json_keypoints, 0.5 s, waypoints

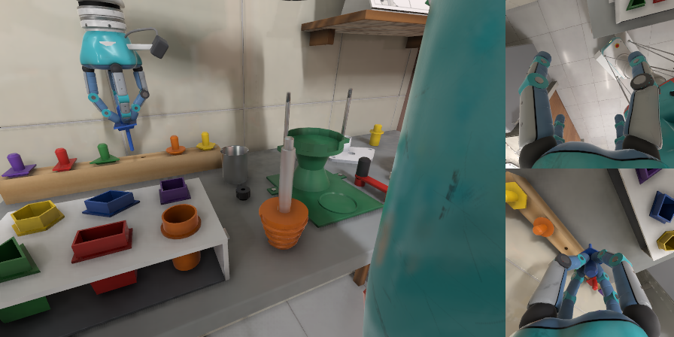R 545 -291 159, 1 1 -100, 38 92 1, 9, tips 0 -10 123, 12 0 123, 0 13 123, -11 0 123. L 395 139 329, 0 0 -100, 0 -100 0, 126, tips 0 73 123, 73 0 123, 0 -73 123, -73 0 123. Base. Head -56 25. Camera 129 -77 247, 50 -75 -43, -83 -56 0
{"right": {"points": [543.9, -291.6, 278.7, 539.3, -304.5, 158.6, 550.5, -277.3, 158.8], "thumb": [0.0, -10.2, 123.2], "index": [12.3, 0.0, 122.6], "middle": [0.0, 12.6, 123.4], "ring": [-10.7, 0.0, 122.6]}, "left": {"points": [395.6, 139.6, 448.7, 395.2, 66.3, 328.9, 395.2, 212.4, 328.6], "thumb": [0.0, 72.7, 123.1], "index": [72.8, 0.0, 123.1], "middle": [0.0, -72.8, 123.1], "ring": [-72.8, 0.0, 123.1]}, "base": [0.0, 0.0, 0.000], "head": [-0.980, 0.440]}

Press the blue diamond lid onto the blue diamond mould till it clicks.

{"right": {"points": [469.2, -225.6, 294.4, 461.7, -230.1, 174.3, 478.6, -219.4, 174.5], "thumb": [0.0, 16.4, 103.6], "index": [-21.4, 0.0, 93.9], "middle": [0.0, -23.5, 92.9], "ring": [22.2, 0.0, 94.8]}, "left": {"points": [395.4, 139.7, 448.8, 395.1, 66.4, 329.0, 395.0, 212.5, 328.7]}}
